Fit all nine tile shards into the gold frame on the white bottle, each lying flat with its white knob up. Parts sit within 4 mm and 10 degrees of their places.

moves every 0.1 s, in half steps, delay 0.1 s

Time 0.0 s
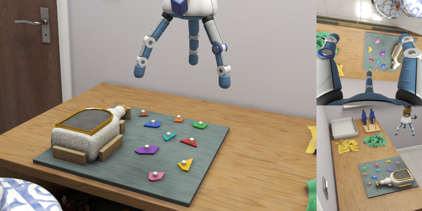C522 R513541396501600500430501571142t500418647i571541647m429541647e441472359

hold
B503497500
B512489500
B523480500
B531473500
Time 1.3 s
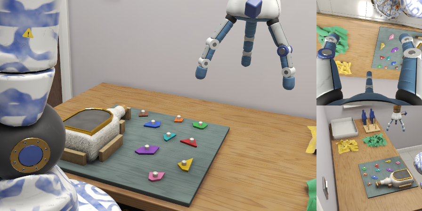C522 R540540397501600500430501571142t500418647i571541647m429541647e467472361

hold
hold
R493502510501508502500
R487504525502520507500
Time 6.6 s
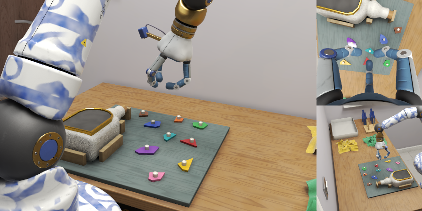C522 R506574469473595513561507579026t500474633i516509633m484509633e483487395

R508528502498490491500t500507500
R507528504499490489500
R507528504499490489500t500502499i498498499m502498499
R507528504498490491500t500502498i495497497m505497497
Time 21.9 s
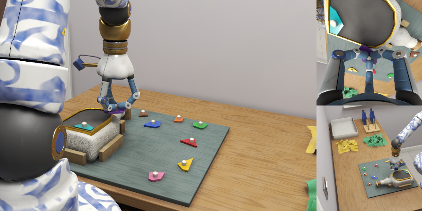C522 R471585461501600500547500588007t500489632i510506632m489507632e461480392

R419502529499486502500
R438512520500488500500
R468516512502492501500
R486518504
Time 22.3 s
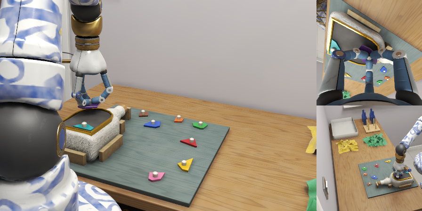C522 R457587466501600500539500592007t500489632i510506632m489507632e456482396

R498512499
hold
hold
hold
hold
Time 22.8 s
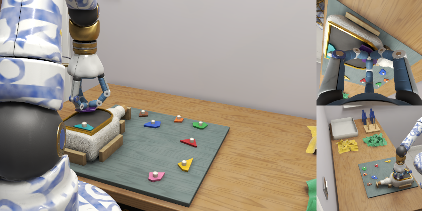C522 R456589466500600500539500592007t500489632i510506632m489507632e456483397

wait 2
R502504501
R503510503500502500500
R503512503m507494494
R502510501
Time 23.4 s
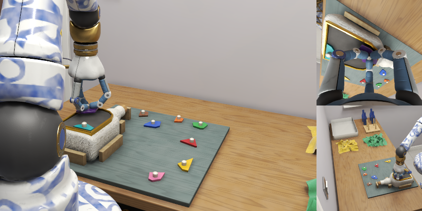C522 R457590467500600500540500592007t500489632i510506632m489506632e456484398

R501508498
R500506500
R499506502
R497506503
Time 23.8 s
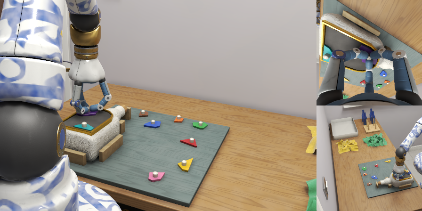C522 R457592467500600500540500592007t500489632i510506631m489506631e456484399

hold
R499506502
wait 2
R499502502
R499498502
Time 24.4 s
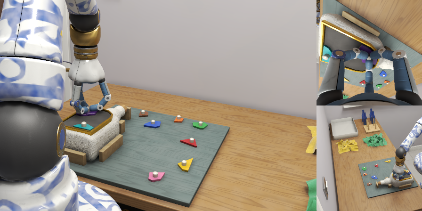C522 R457592467500600500540500592007t500489631i510505631m489506631e456484399

R499498502
R499498502
R499500502
R500504500
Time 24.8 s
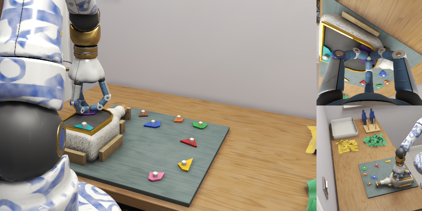C522 R457592467500600500540500592007t500488632i509506631m489506631e456484399

R500504500
R500506500
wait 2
R500502500
R500498500
hold
R499500502i494495496m508496495
R499502502
hold
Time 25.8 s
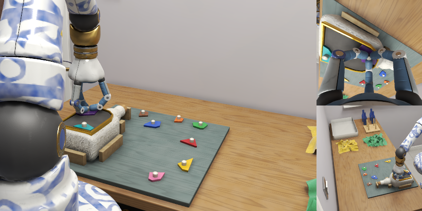C522 R457592467500600500540500592007t500489632i509505631m489506631e456484399

R500504500
R500506500
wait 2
R500502500t500503499i497498498m504498498
R500498500t500501500i499500500m501500500
Rt500499500i501500500m499500500
Rt500498500i501501500m499501500
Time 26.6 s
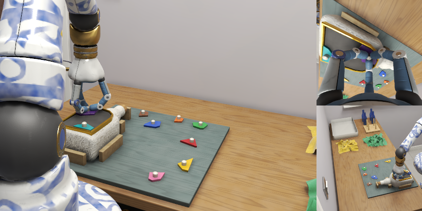C522 R456592467500600500540500592010t500487632i510506632m488507632e456484399

R500498500t500498499i502501499m498501499
R500496500t500497499i503501499m498501499
R500492500i502501500
R500488500t500498501i503501501m499501501
R500484500i502501501
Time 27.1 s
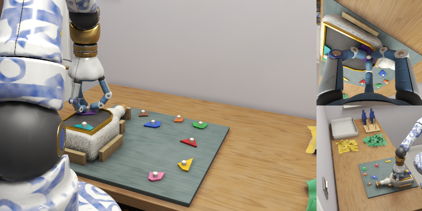C522 R456590467500600500540500592015t500484631i513507631m486508631e456484399

R500480500t500499501i502501501
R500480500
R500480500
R502486501
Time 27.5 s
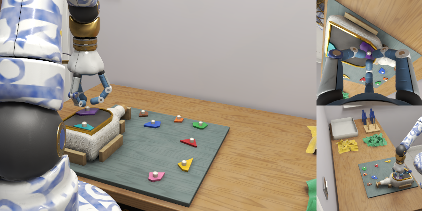C522 R456586467500600500540500592018t500483632i515508632m485508632e456483397

hold
R500500500
hold
R500498500
R502490499
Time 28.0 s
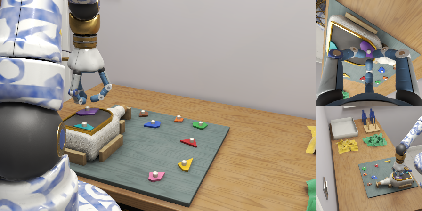C522 R456585467500600500540500592018t500483632i515508632m485508632e456482396

R504484499
R502496499
R501510498
R500510500
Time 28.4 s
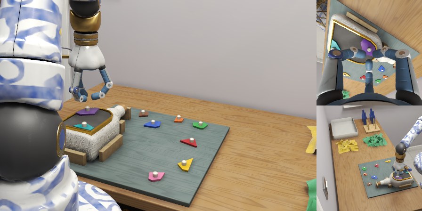C522 R457584467500600500540500592018t500483632i515508632m485508632e456482396

hold
hold
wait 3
R500512500
R500524500
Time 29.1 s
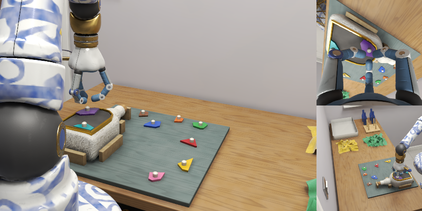C522 R457586467500600500540500592018t500483632i515508632m485508632e456483397

R500526500
R500524500
R501516498
R500510500
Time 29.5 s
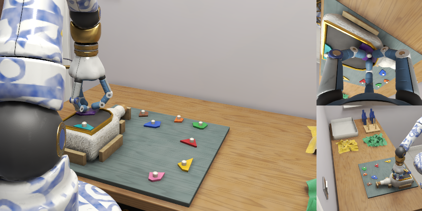C522 R457591467500600500540500592018t500483632i515508632m485508632e456484399

hold
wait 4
R501498498
hold
hold
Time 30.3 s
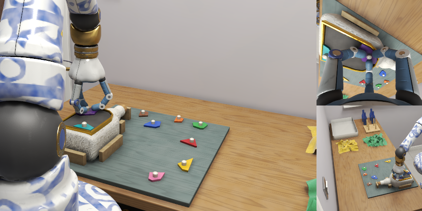C522 R457591467500600500540500592018t500483632i515508632m485508632e456484399

hold
Rt500505500i496498500m504498500
hold
Rt500505500i496498500m504498500
Rt500504500i496498500m504498500
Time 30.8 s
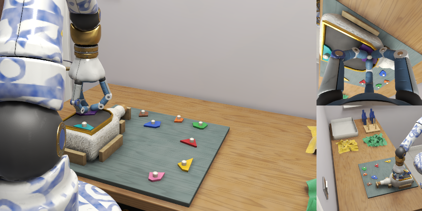C522 R457591467500600500540500592011t500487632i512507633m488507632e456484399

Rt500499500i501500500m502499500
Rt500502498i497498497m503498498
Rt500504496i493496494m506497495
Ri493496495
Rm505497496
